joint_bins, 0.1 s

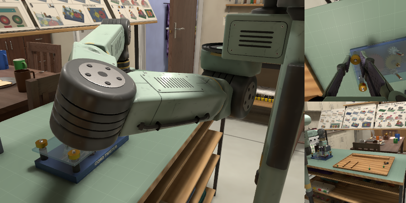R joints -78 99 68 139 68 97 127, 516 32 82, 0 0 -100, 20 98 0, 26. Torso joints 604. Base. Camera 127 559 384, 44 -82 -36, -88 -47 0

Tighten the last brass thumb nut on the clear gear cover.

130 122 126 128 130 134 167 48 128 128 128 128
